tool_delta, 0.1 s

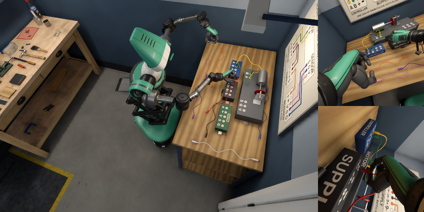R 462 1248 906, 83 38 -41, 45 -3 89, 0, tips 18 40 106, 22 56 108, 6 45 63, -11 43 56, -22 42 51. L 292 1119 1195, -11 94 -32, -96 -3 27, 9, tips 17 -30 106, 18 -64 108, 7 -43 74, -10 -40 66, -22 -39 60. Base. Camera 1347, -10 86 50, 99 11 0

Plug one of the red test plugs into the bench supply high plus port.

R505499497500500500500t501510494i499490494m500500501r500500500l501500501 L500500500500500500501t500501500i500500500m500501500r500500500l500500500 B500500500
